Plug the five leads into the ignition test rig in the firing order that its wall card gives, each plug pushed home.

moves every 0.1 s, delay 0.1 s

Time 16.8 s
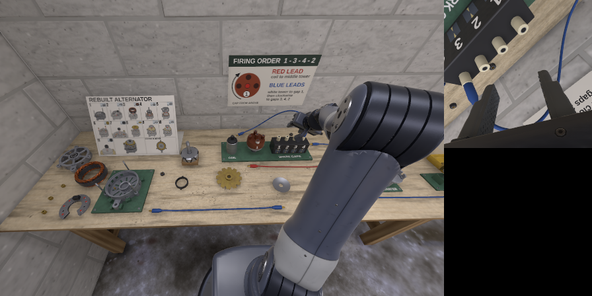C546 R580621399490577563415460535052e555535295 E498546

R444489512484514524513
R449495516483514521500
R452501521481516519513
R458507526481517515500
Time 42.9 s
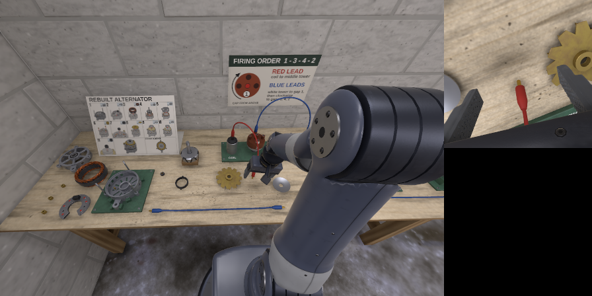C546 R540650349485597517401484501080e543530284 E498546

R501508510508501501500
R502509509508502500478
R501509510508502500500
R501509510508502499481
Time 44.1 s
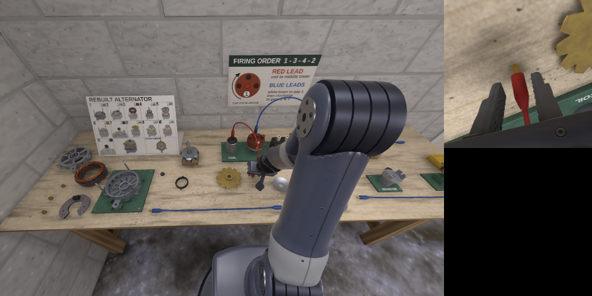C546 R541661361488592538401486501032e544535296 E498546

hold
R500499500500500500468
hold
hold
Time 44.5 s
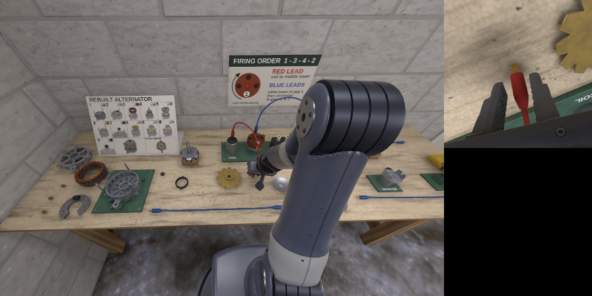C546 R541660361488592538401486501020e544534296 E498546

hold
hold
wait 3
R501496496
R501492493
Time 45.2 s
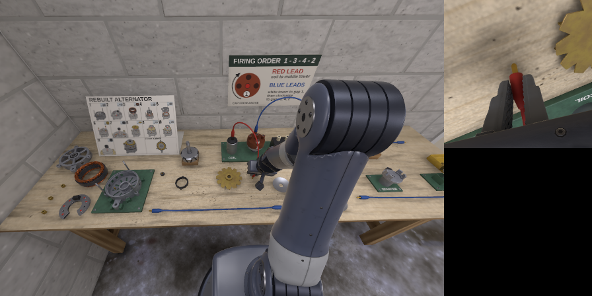C546 R541660361488592538401486501014e544534295 E498546

R501484492502500500500
R502475494504499500500
R504463498507497499500
R506454503511496498500
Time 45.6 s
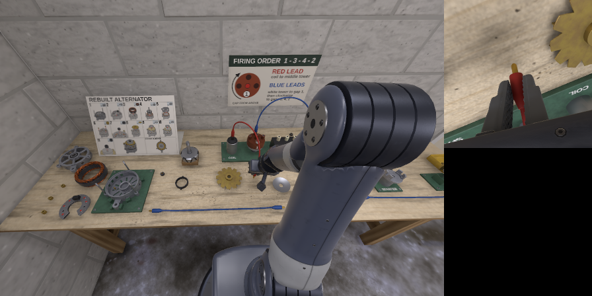C546 R541652358487590542401486500014e543530283 E498546

R508446511514496498500
R509442520516495497500
R512444528516494496500
R513449533515494495500
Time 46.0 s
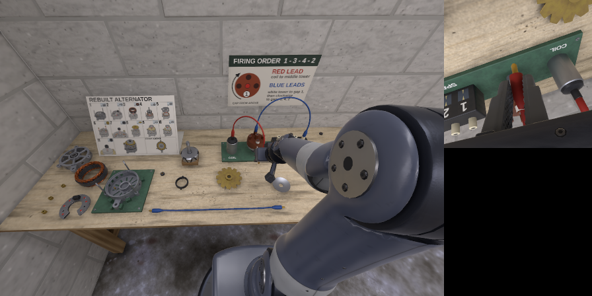C546 R545628365487580559401492490014e542528266 E498546

R513463537512495496500
R510476540508495497500
R507492541505496498500
R504504539502496498500
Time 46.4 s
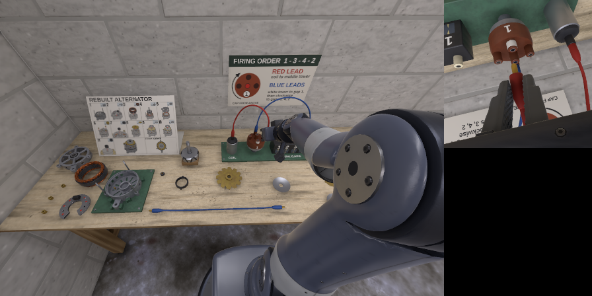C546 R550614381486571569402500481014e543528273 E498546

R500514534500497499500
R496518529500498500500
R495516522500499500500
R496513517
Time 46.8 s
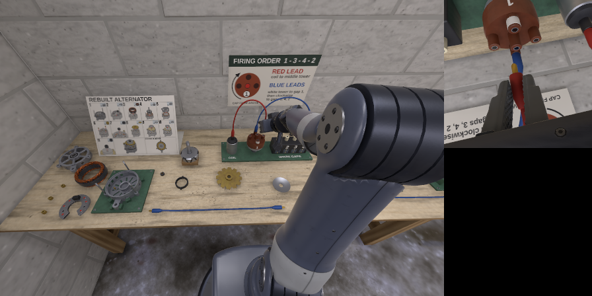C546 R549620396484571569403501477014e546532288 E498546

R497508511
R498505506
R500502502
hold
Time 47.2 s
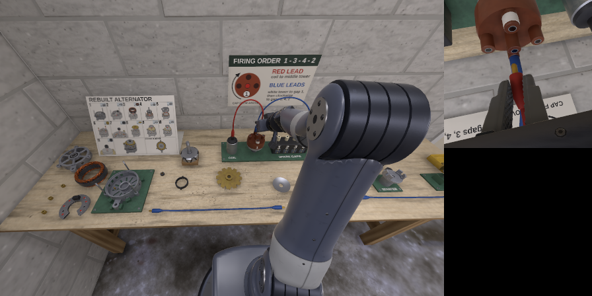C546 R548624400484571569403501477014e546533293 E498546

hold
R500499499
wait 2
R499502501
R498505502
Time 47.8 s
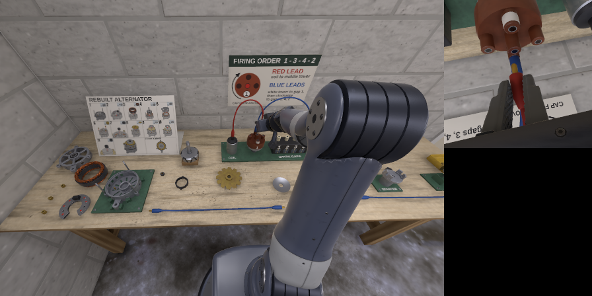C546 R548624400484571569403501477014e546533293 E498546

R497508503
R497510503
R498512502
R499511500
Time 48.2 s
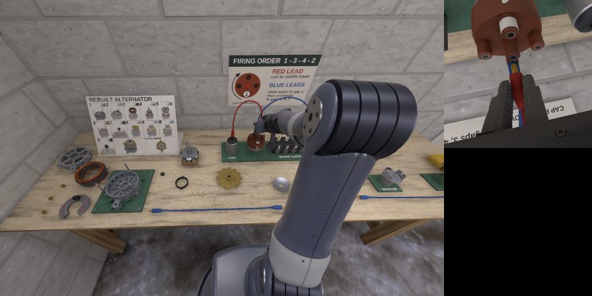C546 R547628402484571569403501477014e546535297 E498546

R500511500
R500511500
R500514500
R500514500
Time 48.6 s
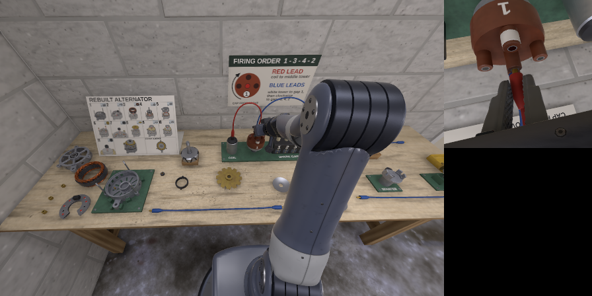C546 R547631402484570570403501477014e546536299 E498546

R500516500
R500517500
hold
hold
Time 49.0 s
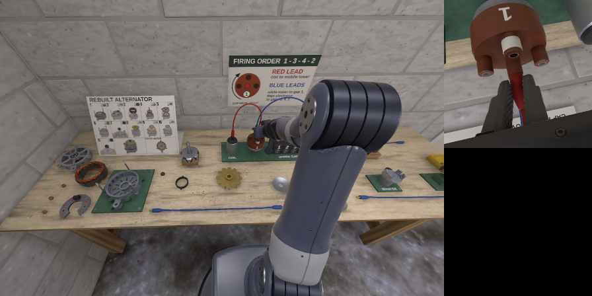C546 R547632403484569571403501477014e547536300 E498546

R500508500
R500504500
R500501500
R500498500
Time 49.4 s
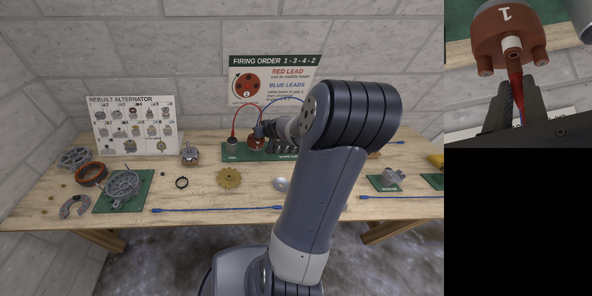C546 R547632402484570570403501477014e547536299 E498546

hold
hold
R500498499501500500510
R500498499501500500509
